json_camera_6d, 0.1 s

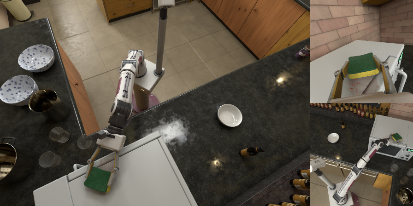R -218 293 622, -28 94 -17, -96 -27 10, 82. Camera 2050, 3 -43 -90
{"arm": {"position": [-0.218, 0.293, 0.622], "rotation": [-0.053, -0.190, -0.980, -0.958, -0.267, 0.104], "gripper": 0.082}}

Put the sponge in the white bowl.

{"arm": {"position": [-0.218, 0.294, 0.632], "rotation": [-0.054, -0.183, -0.982, -0.958, -0.267, 0.103], "gripper": 0.081}}
